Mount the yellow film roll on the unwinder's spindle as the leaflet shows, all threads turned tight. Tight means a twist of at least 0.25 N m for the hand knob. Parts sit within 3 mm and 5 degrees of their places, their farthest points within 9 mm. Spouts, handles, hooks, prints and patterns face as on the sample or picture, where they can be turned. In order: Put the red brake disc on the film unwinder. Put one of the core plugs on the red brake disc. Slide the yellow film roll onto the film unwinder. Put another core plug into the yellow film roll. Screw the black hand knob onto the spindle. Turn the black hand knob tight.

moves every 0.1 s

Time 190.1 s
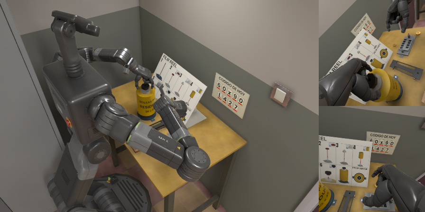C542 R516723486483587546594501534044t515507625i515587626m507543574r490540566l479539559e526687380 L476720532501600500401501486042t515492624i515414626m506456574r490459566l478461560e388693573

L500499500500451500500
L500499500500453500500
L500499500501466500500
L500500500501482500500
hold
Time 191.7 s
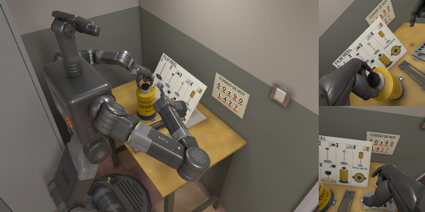C542 R516723486483587546594501534044t515507625i515587626m507543574r490540566l479539559e526687380 L476720535500600500407500462030t515485624i515422626m506456574r490459566l478461560e394696572

L500499502t500497500i500506500
L499500501500503500500t500496500i500506500
Lt500496500i500506500
Lt500501500i500502499
Lt500493499i501510498m500500499l501499499
Lt501483497i502518496m500500497r500500497l501499497
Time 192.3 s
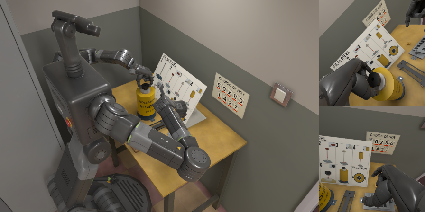C542 R516723486483587546594501534044t515507625i515587626m507543574r490540566l479539559e526687380 L476720535500600500406500467025t515482624i515426625m506456574r490459566l479461559e392695572

Lt502475494i503526493
Lm500500497r500500497
Li503526493m500500497r500500497l501500498
Lm500500497l501500498
L499500499500501500500m500500497r500500497l500500498
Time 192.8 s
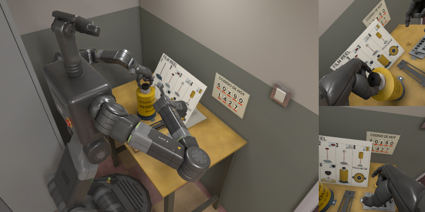C542 R516723486483587546594501534044t515507625i515587626m507543574r490540566l479539559e526687380 L476720535500600500406500467024t515480624i515427625m506456569r490459561l479460555e392695572

L499500499500513500500m500500497r500500497l500500498
L499500500500529500500
L499500500499539500500m500500497r500499497l500499498
L498500500499542500500
L499499500499542500500
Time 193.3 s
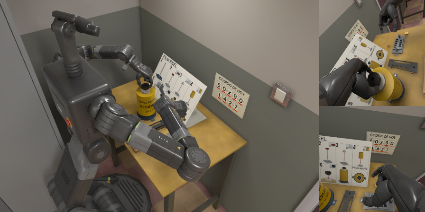C542 R516723486483587546594501534044t515507625i515587626m507543574r490540566l479539559e526687380 L476720535499600500402499522023t516480624i514427625m506456565r490459557l478459552e385691574

L499499500499542499500t500477494m500499498r500499499l500499498
L499500500499542499500
L499499500500542500500
L499499500500542500500r499499499
L499499500500543500500
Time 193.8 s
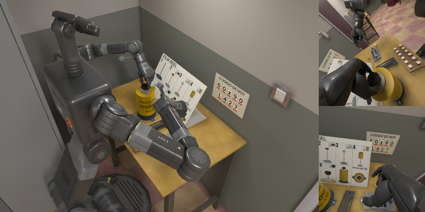C542 R516723486483587546594501533044t515507625i515587626m507543574r490540566l479539559e526687380 L476720535499600499443500582024t515480624i514427625m506455563r490458556l478459551e391689575

L499499500500543500500
L499499500500543500500
L499499500500542500500
L499499500500542500500
L499499500500542499500e535491492
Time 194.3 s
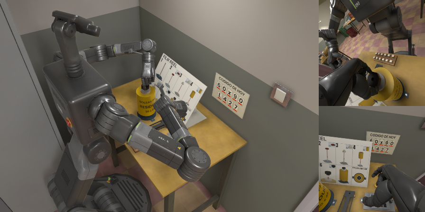C542 R516723486483587546594501534044t515507625i515587626m507543574r490540566l479539559e526687380 L476720535499600499514501599024t515480624i514427625m506455563r489457556l478459551e409689572

L499499500500542499500e532478496
L499499500500542500500e531466498
L499499500500540500500e530461497
L499499500500528500500e519472497
L499499501500513500500
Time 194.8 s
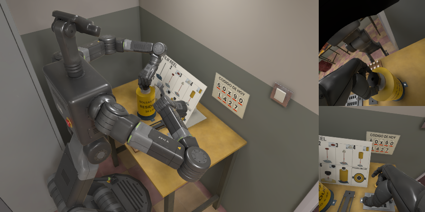C542 R516723486482587546594501534044t515507625i515587626m507543574r490540566l479539559e526687380 L476720535499600500569501572024t515480624i514427625m506455563r489457556l478459551e423675570

Lt500477494i505527492
hold
hold
L498498500501500499500t501486497i502517496
L498498500501500498500t501498500i499503500e497492503
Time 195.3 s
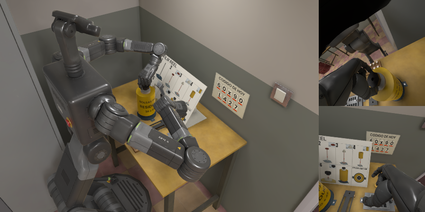C542 R516723486482587546594501534044t515507625i515587626m507543574r490540566l479539559e526687380 L476720535499600500570500571024t513480624i516427626m506455563r489457556l478459551e424674569

Lt501501500i498499500e497490503
L497498500500496499500t501501500i499498500
L497499500500478499500t501502500i500499500e482498509
L498500500500458500500t501502500i500498500
L498499500500446500500t501506500i500493500m500501503r500501502l500501502
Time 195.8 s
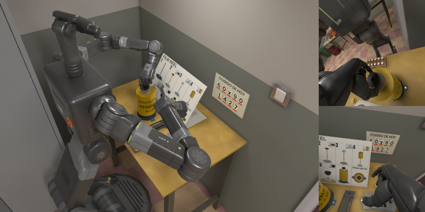C542 R516723486482587546594501534044t515507625i515587626m507543574r490540566l479539559e526687380 L476720535500600501538499593030t513484624i515423626m506455563r489457556l478459551e417672573

L498499500500444499500t502509500i500491499m500501507r500501504l500501503
L498499500500444499500i500494499m500502507r501503505l501502506
L499499500499444499500t501503500m500500506r500501506l501500504
L499499499499446499500t500499500i500501500m500500505r500500504l501500502
L500499499500447499500r500500504l500500502
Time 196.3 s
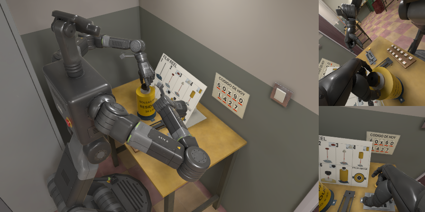C542 R516723486483587546594501534044t515507625i515587626m507543574r490540566l479539559e526687380 L475720535499600501444499583039t515490624i515416625m506457573r490459563l478460556e393673579

L499499499500452500500r500500502e471490503
L499498499499456500500r500500502
L500498499499458499500l500500502e487490501
L500499499500457500500r500500501
L500500499500457500500l501500501
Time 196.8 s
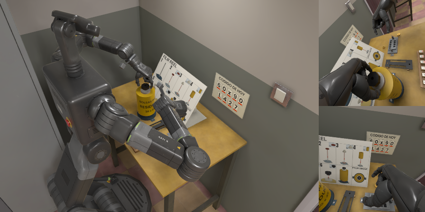C542 R516723486483587546594501534044t515507625i515587626m507543574r490540566l479539559e526687380 L475720535499600500402499520038t515490624i515417625m506457574r490460566l478460559e384668580

L500500499500454500500
L500499500500451500500
L500498500501447500500e541510496
L501499500501445500500l500501501
L501499500501454500500t500495500i500505500
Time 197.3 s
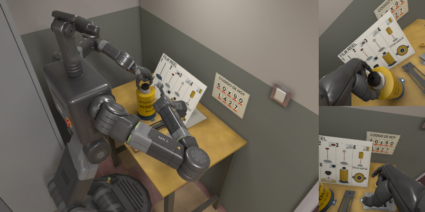C542 R516723486483587546594501534044t515507625i515587626m507543574r490540566l479539559e526687380 L475720535500600499423499437038t515490624i515417625m506457574r490460566l479461560e399674578

L500499500501473500500
L499500501501488500500t500495500i500505500
Lt500496500i500505500
Lt500496500i500505500
L499500500i500505500
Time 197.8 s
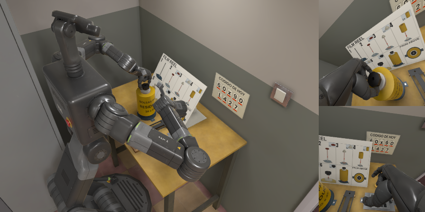C542 R516723486483587546594501534044t515507625i515587626m507543574r490540566l479539559e526687380 L476720535500600500434500424027t515482624i515424625m506457574r490460566l479461560e407676576

Lt500497500i501500500
Lt500501500i500499500
Lt501492499i501509499r500500499l500500499
Lt502483497i502519496m500500497r500500497l501500497
Lt502476494i503525493
Lm500500497r500500497l501499497
L499499499t502476494i503525493m500500497r500500497l501499497
Lm500500497
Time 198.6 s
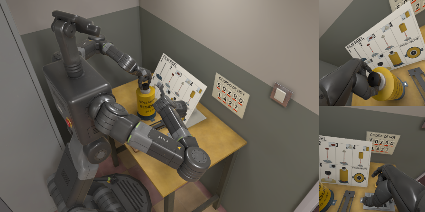C542 R516723486483587546594501534044t515507625i515587626m507543574r490540566l479539559e526687380 L476721535500600500434500425023t515480624i515427625m506457570r490460562l479460556e407676576

Lm500500497r500500497l500500498
L499499499500509500500m500500497r500500497l500500498
L499499499499526500500e474489507
L499499499499538500500m500500497r500499498l500499498
L498499499500543500500
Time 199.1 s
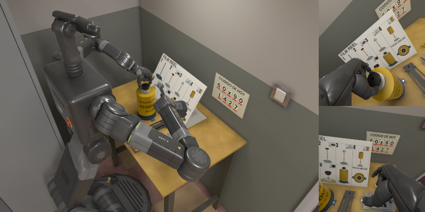C542 R516723486482587546594501534044t515507625i515587626m507543574r490540566l479539559e526687380 L476721535499600499415499448023t515480624i515426625m506457566r490460558l479460553e398673578

L498499499500544500500
L498499499499544500500m500499498r500499499l500499499
L498499499499543500500
L498499499499544500500
L498499499499544500500m500499500r499499499
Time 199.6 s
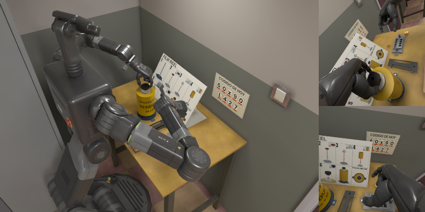C542 R516723486482587546594501534044t515507625i515587626m507543574r490540566l479539559e526687380 L476721535499600500402499522024t515479624i515426625m506456563r490458557l478459551e385669580

L498499499499544500500
L498499499500544500500e513500500
L498499499500544500500
L497499499500544501500
L497499499499545501500
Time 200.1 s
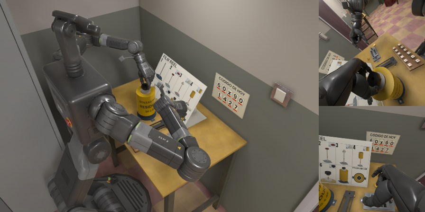C542 R516723486483587546594501534044t515507625i515587626m507543574r490540566l479539559e526687380 L476721535500600501439499579024t515479624i515426625m506455563r490458556l478459551e392670579

L497499499499544501500e535504495
L497499499500545501500
L497499500500545501500
L497499500500544501500
L497499500500544500500e538497488
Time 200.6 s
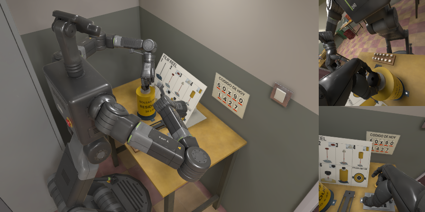C542 R516723486482587546594501534044t515507625i515587626m507543574r490540566l479539559e526687380 L476721535500600500520500598024t514479624i514426625m506455563r490458556l478459551e410672576

L497499500501544500500
L497498500501535501500
L497498501500518501500
hold
hold
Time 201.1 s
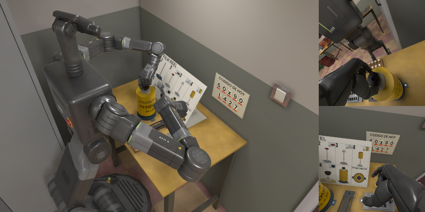C542 R516723486482587546594501534044t515507625i515587626m507543574r490540566l479539559e526687380 L476721535500600500562500578024t515480624i515427625m506455563r490458556l478459551e421671571

L497498501t501482496i503519496
Lt501494499i501506499
L496498501501500500500t501500500i500499500
L495498501501496500500t501501500i500499500
L496498501501478500500t501501500i500498500
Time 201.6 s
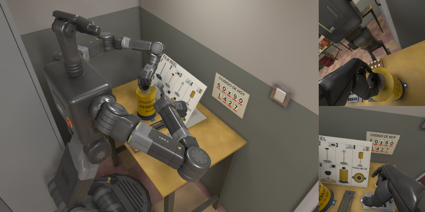C542 R516723486482587546594501534044t515507625i515587626m507543574r490540566l479539559e526687380 L476720535500600501561500579028t513483624i514425625m506455563r490458556l478459551e420671572

L497499500500458500500t501501500i500498500e468502513
L498499500500447500500t502505500i500494500m500501502r500501501l500501501
L498499501500444500500t502508500i500492500m500501505r500501504l500501504e453499514
L499499500500444500500t501506500i500493500m500502507l500501503
L499499500500445499500t500503500i500497500m500501507r500501507l501501506
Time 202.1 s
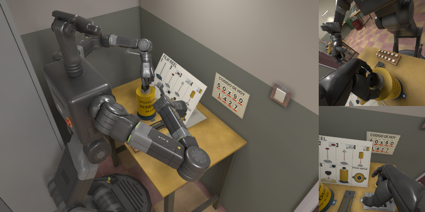C542 R516723486483587546594501534044t515507625i515587626m507543574r490540566l479539559e526687380 L475720535499600501481498598039t515490624i514417625m506456568r490459560l478460554e400671578

L499499499500447499500m500500506l501501504e457492506
L499498499499449499500r500501505l501501504
L500498499499452499500r500500502
L500498499500455499500m500500501
L499499499500457500500
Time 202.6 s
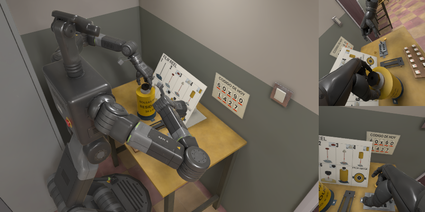C542 R516723486483587546594501534044t515507625i515587626m507543574r490540566l479539559e526687380 L475720535499600500413499549039t515490624i514416625m506456574r490460566l479461559e384667580

L499499499500457500500
L500499500500456500500
L501499500500453499500
L501499500500448499500
L500499500500445500500
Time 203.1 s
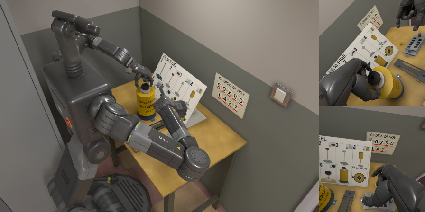C542 R516723486483587546594501534044t515507625i515587626m507543574r490540566l479539559e526687380 L475720535500600499404499470039t515490624i514416625m506457574r490460566l479461559e390671579

L500499500500446500500t500499500i500501500
L500499500501459500500t500495500i500505500
L500500500501476501500
L500500500501490501500i500505500
L499501500t500496500i501505500
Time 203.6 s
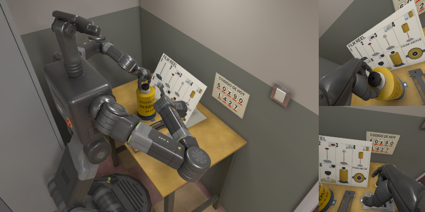C542 R516723486482587546594501534044t515507625i515587626m507543574r490540566l479539559e526687380 L475720535500600499438500422032t515486624i515421625m506457574r490460566l479461559e407676576

Li501505500
Lt500496500i500505500
Lt500496500i500499500
Lt500496500i500499500
Lt500496500
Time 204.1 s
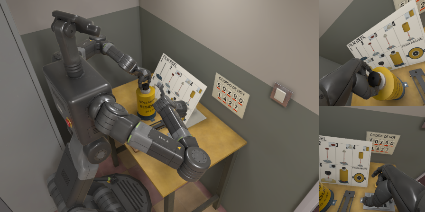C542 R516723486482587546594501534044t515507625i515587626m507543574r490540566l479539559e526687380 L475721535500600500438500422026t515481624i515423625m506457574r490460566l479461559e408676576

Lt500499500i500502500
Lt501490498i501512498m500500499r500500499l500500499
Lt501482496i502521496m500500497r500500497l500500497
Lt502477494i503525494l501500497
L499499500500505500500m500500497r500500497
L499499500500521500500t502476494i503524494m500500497r500500497l501499498e478492507
L499499500500536500500m500500497l501499498
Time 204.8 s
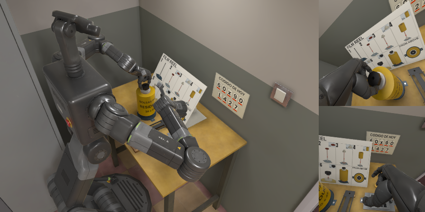C542 R516723486482587546594501534044t515507625i515587626m507543574r490540566l479539559e526687380 L475721535500600500429500429023t515479624i515425625m506456570r490460562l479461556e404675577

L499499500499543500500m500500497r500500497l500500498
L498499499499544499500m500500497r500499497l500500498
L498499499500545499500e462488504
L498499498500544500500i503525494m500500497r500499498l500499498
L498499498499543500500
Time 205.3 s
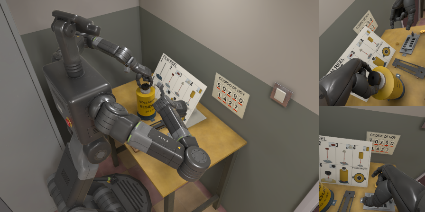C542 R516723486483587546594501534044t515507625i515587626m507543574r490540566l479539559e526687380 L475721536499600500400499499022t515477624i515424625m506456566r490459558l479460553e386669580

L498499498499543500500
L498499498499543500500t502478494m500499498r500499499l500499499
L498499498499543500500
L497499498499543500500
L497499498500544500500i503526493r499499499
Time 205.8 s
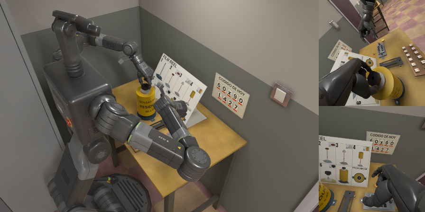C542 R516723486482587546594501534044t515507625i515587626m507543574r490540566l479539559e526687380 L476721536500600500426500567023t514477624i515424626m506455563r490458557l478459551e386668580

L497499498500545501500
L497499498500546501500e536505496
L496499498500546501500
L496499498500546501500
L496499498500546501500e542502490
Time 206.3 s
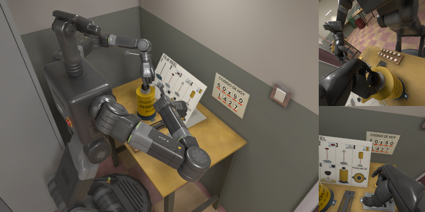C542 R516723486482587546594501533044t515507625i515587626m507543574r490540566l479539559e526687380 L476721536501600500495500600023t513478624i514424625m506455563r490458556l478459551e403671578

L495499499500546501500e540498489
L495498499500545501500e540497487
L495498499501542502500e534496487
L495498500501528502500t505476494
hold
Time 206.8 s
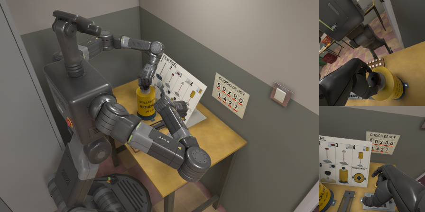C542 R516723486482587546594501534044t515507625i515587626m507543574r490540566l479539559e526687380 L476721535501600500560500580024t513479624i514426625m506455563r490458556l478459551e420670572

L495498501500503501500
hold
hold
L496498501501500502500t503487498i502512498
L496497501502500503500t501500500i500501500
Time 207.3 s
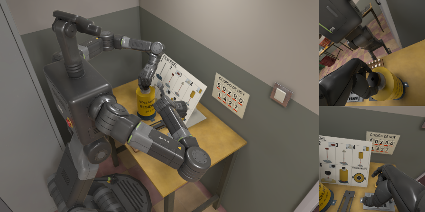C542 R516723486482587546594501534044t515507625i515587626m507543574r490540566l479539559e526687380 L476721535501600499562500579024t513480624i514426625m506455563r490458556l478459551e420670572

L495497501t500501500i500499500
L494498501501497502500t500501500i500498500
L495499500500479501500t501501500i500498500
L497500500500459500500t501501500i500497500
L497499500500448500500t502508500i500492500m500501504r500500503l500501501e457503515
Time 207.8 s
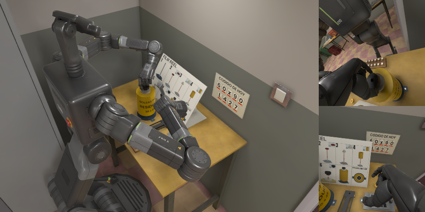C542 R516723486482587546594501534044t515507625i515587626m507543574r490540566l479539559e526687380 L475721535499600501538500593030t512484625i514423625m506455563r490458556l478459551e414671574

L497499500500445500500t504508499i501493500m500502507r500501504l501502505
L498499500499445500500t502506500m500502507r501503504l500501504e452497511
L499499500499445500500t501501500i501499500m500500506r500502505l500501503
L499498499500447500500m500499505r500500504l500500502
L499499499500449500500r500500504e463490504
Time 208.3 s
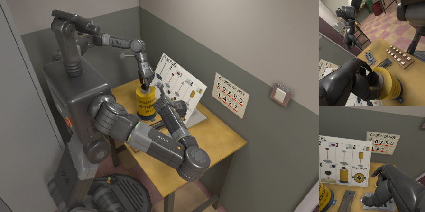C542 R516723486483587546594501534044t515507625i515587626m507543574r490540566l479539559e526686380 L475721536498600500446499584039t515491624i515417625m506457572r490460563l478460556e391669579

L499498499500453499500l501500502
L499499499499457499500r500500502
L499499498499459499500l501500502
L499500499500458500500r500500501
L500499500500458500500
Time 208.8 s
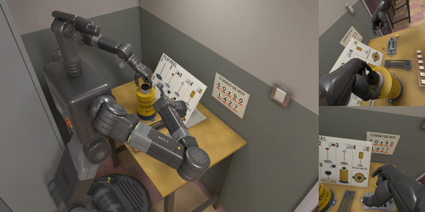C542 R516723486483587546594501534044t515507625i515587626m507543574r490540566l479539559e526687380 L474720535500600499405500530039t515490624i515416625m506456574r490460566l479460558e383666580

L501499500500455500500l500501501
L501499500500450500500
L500499500500446500500
L501498500501445500500
L500499500501455500500t500496500
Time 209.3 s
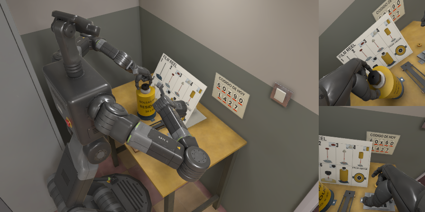C542 R516723486483587546594501534044t515507625i515587626m507543574r490540566l479539559e526687380 L474720535501600498420500440039t515490624i515417625m506456574r490460566l478461560e399673578

L500499500501473500500
L499500500501488501500t500496500
L499501500500496501500t500496500
hold
Lt500497500
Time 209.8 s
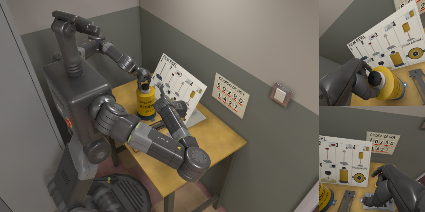C542 R516723486483587546594501534044t515507625i515587626m507543574r490540566l479539559e526687380 L475721535501600499438500421033t515485624i515417625m506456574r490460566l478461560e407675576

Lt500497500
Lt500497500
Lt500496500
hold
Lt500497500
Lt500497500
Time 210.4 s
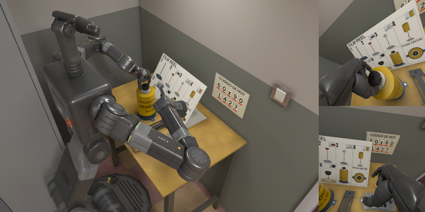C542 R516723486483587546594501534044t515507625i515587626m507543574r490540566l479539559e526687380 L475721535501600499438500422028t515479625i515417625m506456574r490460566l478461560e407675576

Lt500496500
Lt500498499i500504500
Lt501492498i501511499m500500499r500500498l500499498
Lt502484496i502518498m500500497r500500497l501500497
Lt502478494i502521496r500500497l501499497
Lt502478494m500500497r500500497l501499497
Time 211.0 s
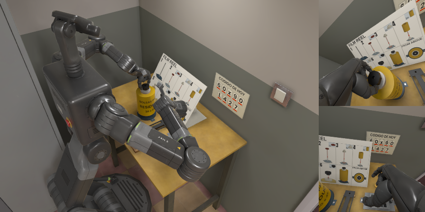C542 R516723486483587546594501534044t515507625i515587626m507543574r490540566l479539559e526687380 L475721535501600499438500422022t515477624i516423625m506456571r490460563l479461557e407675576

L500499501501502500500t502475493i502522495m500500497r500500497
L501499502501506500500m500500497r500500497l500500498
L501499502501519500500i502522496m500500497r500500497l500500498
L502499503500533500500i502521496m500500497l500500498e465488509
L502499503500542500500m500500497r500499497l500499498
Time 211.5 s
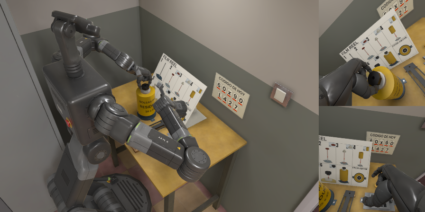C542 R516723486483587546594501534044t515507625i515587626m507543574r490540566l479539559e526687380 L475721536500600500416500446022t515478624i515424625m506456566r490460559l479460553e400673578

L502499502500544500500
L502499501500544499500m500500497l500499498
L502499501500544499500m500499498r500499499
L502499500499544499500
L502499500499543499500
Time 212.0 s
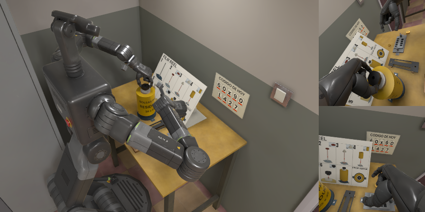C542 R516723486483587546594501534044t515507625i515587626m507543574r490540566l479539559e526687380 L475721536500600500401499512023t515477624i515424625m506456563r490459557l478459551e384668580

L502499499499542499500m500499499r499499499l500499500
L502499499500542500500
L502499498500543500500e518500500
L502499498500544500500
L502499497499544499500
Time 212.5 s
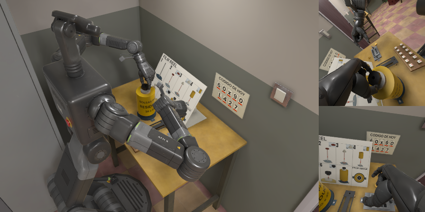C542 R516723486483587546594501534044t515507625i515587626m507543574r490540566l479539559e526687380 L476721536500600500435500576023t515477624i515424625m506455562r490458556l478458551e390668580

L501499497499544500500
L500499496500544500500
L500499496500545500500e540502492
L499499496500544500500e541499490
L499498496501545500500e541498488
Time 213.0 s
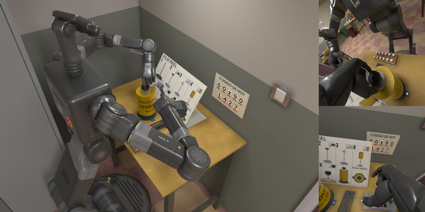C542 R516723486483587546594501534044t515507625i515587626m507543574r490540566l479539559e526687380 L477721535500600499514501599023t516477624i515424625m506455562r490458556l478458551e408670576

L498499496501545500500e540499486
L498499496501544501500e537498485
L497498497500532501500
L497498498500516501500
Lt500475493r500499499
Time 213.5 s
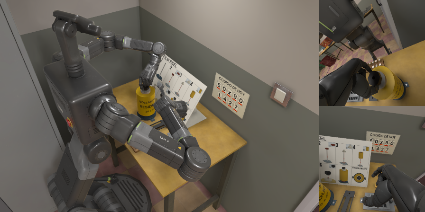C542 R516723486482587546594501534044t515507625i515587626m507543574r490540566l479539559e526687380 L477721535500600499562501578023t516477624i515424625m506455562r490458556l478458551e422670571

hold
L497498498501500500500
hold
hold
Lt501483496i502513498
L498498499t500496500i500503500
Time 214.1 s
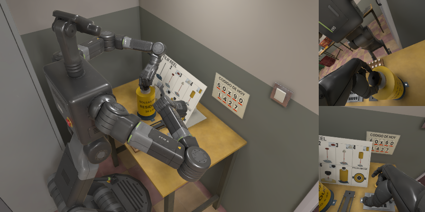C542 R516723486482587546594501534044t515507625i515587626m507543574r490540566l479539559e526687380 L477721535500600499562501578024t515478624i515424625m506455562r490457556l478458551e422670571

L496498500t500501500i500499500
L495498501501496500500t500501500i500499500
L496499502501478500500t500501500i500498500
L497500501500459500500t501501500i500497500e466502514
L497500501500448500500t502508500i500493500m500501503r500501502l500501501
